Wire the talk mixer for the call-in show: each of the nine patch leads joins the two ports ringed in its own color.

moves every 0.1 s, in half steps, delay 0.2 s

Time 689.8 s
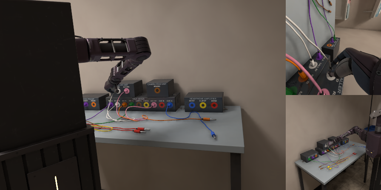C511 R452565595528563573407500536001t512529604i513549605m505536563r492534555l482533550e494506506

Rt501513496i502487495m500500498r500500499l500500499
Rt503521490i504479489m500500497r500500497l500500498
Rt503523490i505478489
Rt503519492i504481491m500500497l501500498
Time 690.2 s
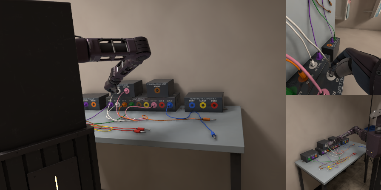C511 R452565595528563573407500536000t512532604i514546605m505536561r492534554l482533549e494506506

R499500503t502511496i502488495m500500497r500500498l501501498
R501498506t501505499i501494498r500500498
R502498510m500500497r500500498l500500498
R503498512r500501498l500500498
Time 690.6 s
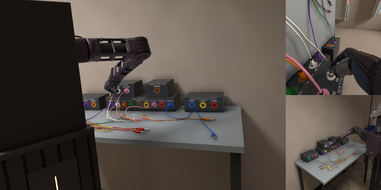C511 R452565595527563573406500535000t513533604i514546605m505537557r492534551l483534546e494505506

Rm500501498
R503500507t499506498l500501499
Rt499505498i501495498r499501499
Ri501496499m500500501r499501500
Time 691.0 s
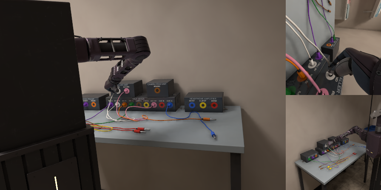C511 R452564596527563573406500535000t515532604i514545605m505537554r492535549l482534544e493505507

Rt498504499l500500501
Rt499506498i501494498
Rt498506498
R504502509
R505502511t498505498i500495498m500500499l500500499
R508504516
R512504525t498506498i500494498
R515504533l501500500
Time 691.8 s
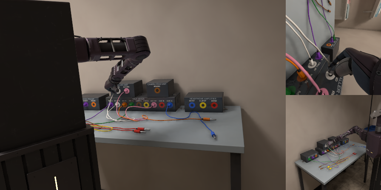C511 R452564596527563573406500535000t515532604i514545605m505537555r491535549l482534544e493505507

R518504538m500500501r500500501l501500501
R519508540m500500502
R514512535i501494498l500499502
R507512514t502502499i500497499l500500501
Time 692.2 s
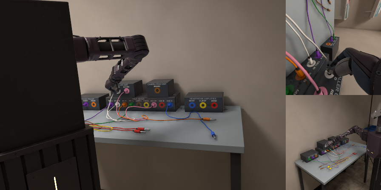C511 R453563598527563573406500535000t519533603i514545605m505537555r491535549l482534545e492504510

R504512498t509500500i500502501m500500499r500500499l500500499
R498512492t509498500i499504501
R494510483t508496500i499505500
R490506478t505494500i499507499m500500501r500500501l500500501
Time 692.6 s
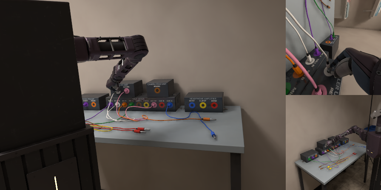C511 R454563600527562573406500535000t513532604i514546605m505537556r491535550l482534545e492504509

R490498478t498492500i500506499m500500502r500499504
R492496484t495495501i500506500m500501503l501498503
Rt494498500i500503500m500501503r500499504l501498503
Rm500500502
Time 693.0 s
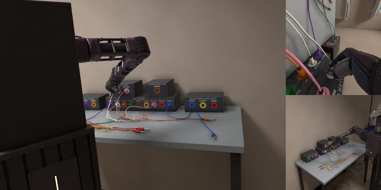C511 R453565597528563573407500536010t518524604i513555605m505537557r491535552l482534546e493505507

Rt497500500i499499500m500500502r500500502
R497498499i500499500l500500501
Rm500500502
hold
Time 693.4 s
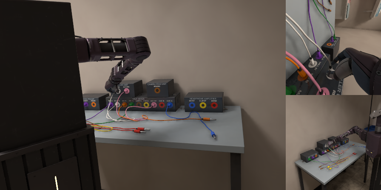C511 R452564596528563573407500536012t513523604i513557605m505538560r491534555l482532549e493505507

Rl500501501
Rm500499501
hold
R496502495
R494504492m500500501
hold
R497500495
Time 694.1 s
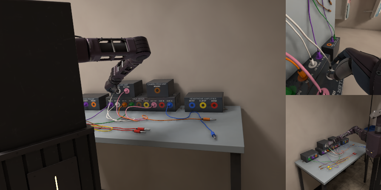C511 R452565596528563573407500536011t513523604i513556605m505537562r491534555l482533550e494505506

hold
Rt500505500i500496500
hold
Rt500505500
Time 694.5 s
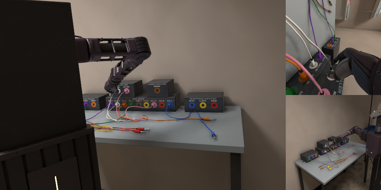C511 R452565595528563573407500536010t513523605i513556605m505537563r491534555l482533550e494506506

Rt500505500i500496500
Rt500504500i500496500
R497500499t500503500i500496500
Rt500502499
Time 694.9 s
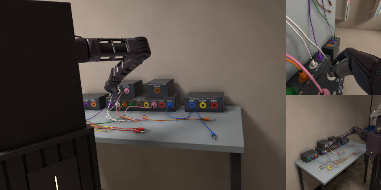C511 R452565595528563573407500536001t513530605i513551605m505537563r491534555l482533550e494506506

Rt500509497i501492497m500500498r500500499l501500499
Rt502517494i503485494m500500497r500500497l501500498
Rt503521491i504481491
R498498501t502520491m500500497l501500498
R500496504r500500498l500500498
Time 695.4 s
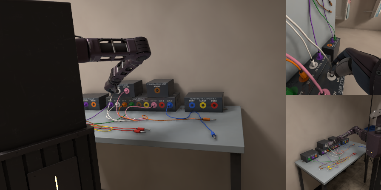C511 R452565595528563573407500536000t513534604i514547605m505537560r491534553l482533548e494506506

R502496508m500500497r500500498
R503496512r500500498l500500498
Rm500500497r500500498
hold
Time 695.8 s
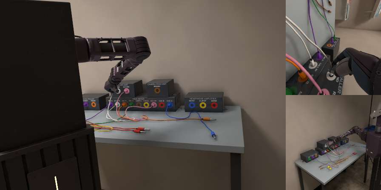C511 R452565596527563573406500535000t514534604i513547605m505537557r492534551l482533546e493505507

R504500509t501518492m500500498r500501498l500501498
Rm500500498
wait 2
R507502510m500501499r500501499l500501499
R510504511
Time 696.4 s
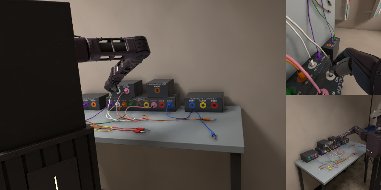C511 R452564596527563573406500535000t515534604i514547605m506537554r492535548l482534543e493505507

R512504516
R513502523
R515502526
R513504527r500501499
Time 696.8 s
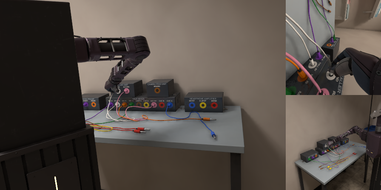C511 R452565597527563573406500535000t517534604i514547604m506538553r492536548l482535543e493505508

Rt497512495i502489496m500500501r500500501l500500501
R513504523t496500499i500501500m500498505r500497503l501499504
R509504515t495492500i499510501m500498507r500498505l501497505
R507504510t494491500i498511502m500499504l501498505
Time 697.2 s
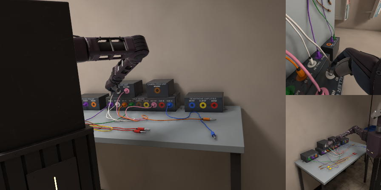C511 R453564598526563573406500534000t518532604i514545604m506538554r492536548l482535543e492504509

R503502501t494490501i498513503m500500502r500500503
R492498488t498495500i499506501m500500502l500500503
R487492482t500499500i500501500r500500502l500500501
R489494485i500498500r500500502l500500501
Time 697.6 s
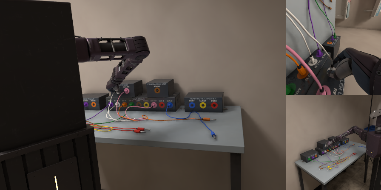C511 R454565598528563573406500535013t512522604i513558606m506536560r492534553l482532549e493505508

Ri500498500m499500502
R499500498
hold
hold
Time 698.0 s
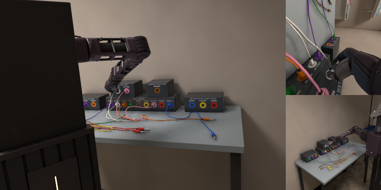C511 R452564596528563573407500536012t512522604i513557606m505536562r492534555l482532550e493505507

hold
hold
R496490491t500499500i500500499
R494482483t500500501
R502476471500504500500
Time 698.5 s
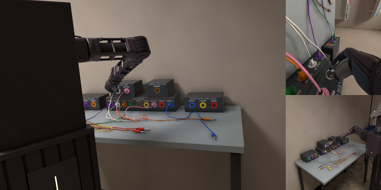C511 R452564596528563573407500536012t512522604i513557605m505536562r492534555l482532550e494504506

R513476461500512500500e518498458
R536486454500524500500i500500501e522510448
R557500453500532500500e523520441
R572510455500536500500
